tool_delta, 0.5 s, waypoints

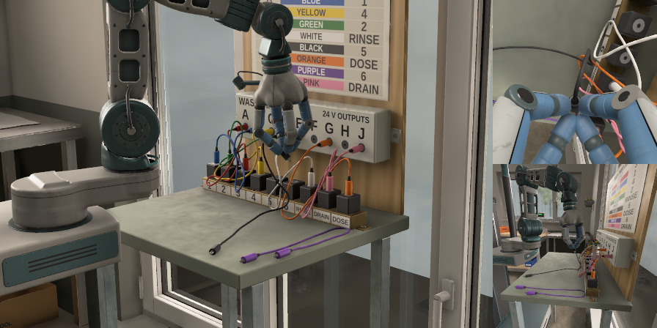R 75 354 1659, 11 99 8, 97 -12 22, 9, tips 0 -18 156, 18 0 156, 0 10 153, -9 0 153. Base. Camera 523, -1 23 97, 100 2 0

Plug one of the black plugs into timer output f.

R562536498459509429491t500512494i481500489m500487492r512500492 B500500499
